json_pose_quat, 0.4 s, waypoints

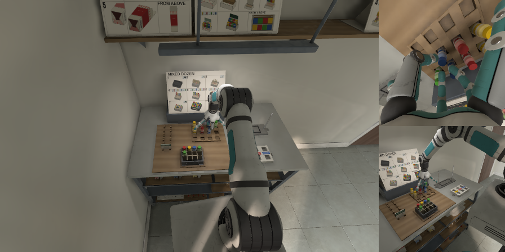R 713 -101 100, 0 0 -100, 99 -12 0, 33, tips 0 -25 147, 113 -36 129, 14 20 147, -15 20 147, -113 -37 129. Base. Camera 21 173 961, 63 -11 -77, -17 -99 0
{"arm": {"position": [0.713, -0.101, 0.100], "rotation": [0.000, 0.750, 0.662, 0.001], "gripper": 0.033, "thumb": [0.000, -0.025, 0.147], "index": [0.113, -0.036, 0.129], "middle": [0.014, 0.020, 0.147], "ring": [-0.015, 0.020, 0.147], "little": [-0.113, -0.037, 0.129]}, "base": [0.000, 0.000, 0.000]}

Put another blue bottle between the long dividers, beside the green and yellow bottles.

{"arm": {"position": [0.713, -0.099, 0.100], "rotation": [0.002, 0.750, 0.662, 0.001], "little": [-0.112, -0.036, 0.130]}}
